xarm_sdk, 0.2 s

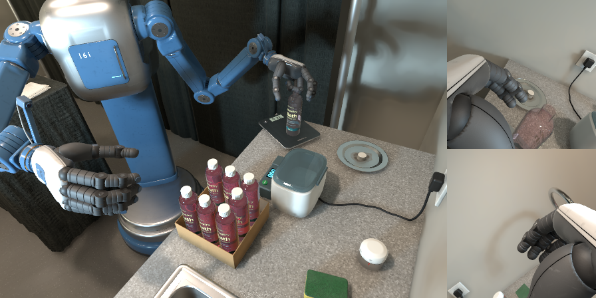R 861 165 358, -6 96 -27, 98 10 14, 90, tips 21 11 177, 30 122 178, 6 122 178, -18 123 172, -39 126 155. L 415 704 170, 82 -24 -52, -28 -96 1, 92, tips 21 -11 176, 34 -122 178, 9 -127 177, -14 -57 92, -30 -55 84. Camera 1330 310 749, -76 9 -64, 19 98 -10
right.set_servo_cartesian([861.1, 165.1, 357.7, 152.3, -72.1, 122.6])
right.set_gripper_position(561)
right.move_thumb(21.0, 10.7, 176.8)
right.move_index(29.6, 121.9, 177.8)
right.move_middle(5.6, 121.9, 178.1)
right.move_ring(-17.6, 122.8, 172.4)
right.move_little(-39.3, 126.0, 154.8)
left.set_servo_cartesian([415.0, 704.5, 169.6, 179.3, -58.4, -15.5])
left.set_gripper_position(573)
left.move_thumb(21.2, -11.0, 176.2)
left.move_index(33.7, -122.0, 177.9)
left.move_middle(8.8, -126.5, 177.5)
left.move_ring(-13.8, -57.5, 92.1)
left.move_little(-30.3, -55.3, 84.2)

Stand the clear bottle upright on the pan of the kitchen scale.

right.set_servo_cartesian([860.9, 165.2, 357.7, 152.3, -72.1, 122.6])
right.set_gripper_position(559)
right.move_thumb(20.9, 11.0, 176.8)
right.move_index(29.8, 121.9, 178.5)
right.move_middle(5.6, 122.6, 178.1)
right.move_ring(-17.5, 123.0, 172.4)
right.move_little(-39.4, 126.0, 154.8)
left.set_servo_cartesian([384.9, 712.3, 185.1, 179.1, -58.4, -15.4])
left.set_gripper_position(566)
left.move_thumb(21.3, -11.0, 176.3)
left.move_index(33.7, -122.3, 177.9)
left.move_middle(8.8, -124.3, 177.4)
left.move_ring(-13.9, -57.0, 93.0)
left.move_little(-29.5, -55.3, 83.8)
